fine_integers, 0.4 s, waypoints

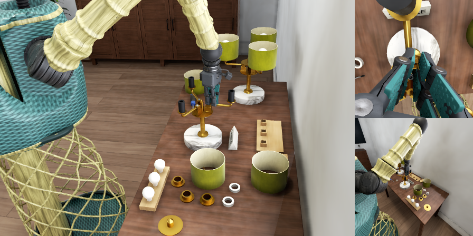R 659 -300 222, 0 1 -100, -87 -50 -1, 9. Base. Camera 0 -1370 937, 35 77 -53, 89 -46 -7
65941,-30008,22162,-27109,15693,84,939,0,0,0

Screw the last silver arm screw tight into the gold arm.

64444,-30096,22127,-17703,25980,28,0,9,1,0
